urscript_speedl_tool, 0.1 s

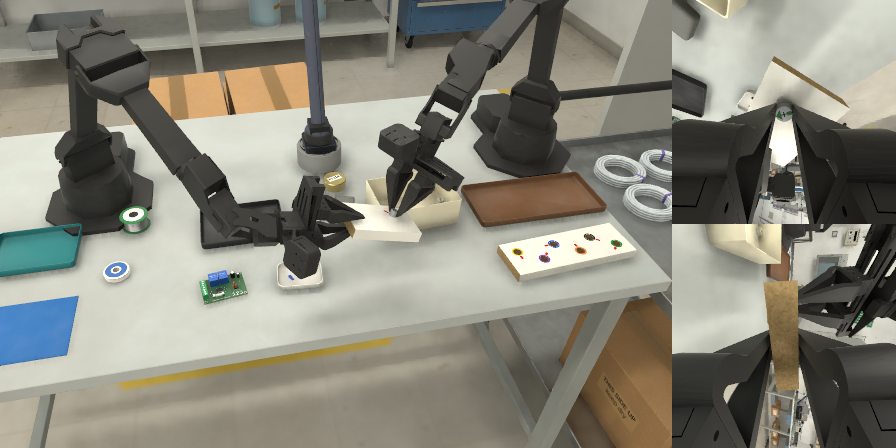R 35 578 674, 92 25 29, 22 -96 15, 17. L 102 579 712, -38 89 -26, 67 8 -74, 14. Camera 1562, 0 65 76, 100 0 0

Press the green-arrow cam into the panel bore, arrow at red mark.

speedl(in_tool([-0.004, -0.003, -0.003, 0.00, 0.00, 0.00]), a=5) # right
rq_move(227) # right
speedl(in_tool([-0.006, 0.001, 0.007, 0.01, 0.39, 0.00]), a=5) # left
rq_move(240) # left
